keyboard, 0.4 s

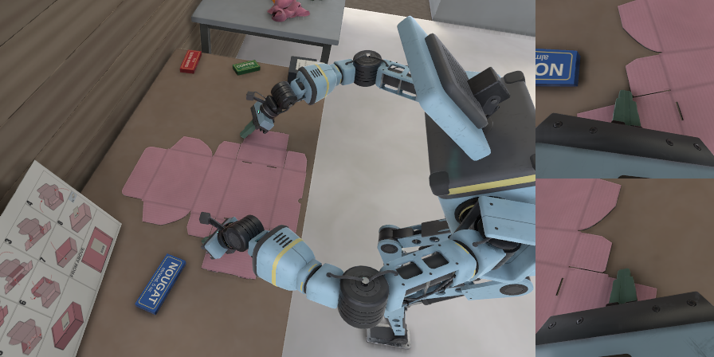R -25 966 1015, -63 77 -13, -19 1 98, 0. L -114 965 567, -53 78 33, 55 1 84, 0. Base. Camera 1762, 5 77 64, 100 -6 0

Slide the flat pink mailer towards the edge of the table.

R> d52 f1 w7 L> d52 w8
